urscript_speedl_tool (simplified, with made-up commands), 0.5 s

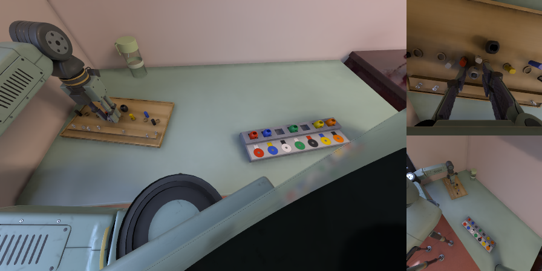R -350 383 335, 0 100 0, 100 0 3, 34. Base. Head -27 57. Camera 427, 0 84 54, 100 0 0

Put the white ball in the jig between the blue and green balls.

speedl(in_tool([0.000, 0.000, 0.000, 0.00, 0.00, 0.00]), a=5)
rq_move(209)
set_base([0.000, 0.000, 0.000])
set_head([0.00, 0.00])
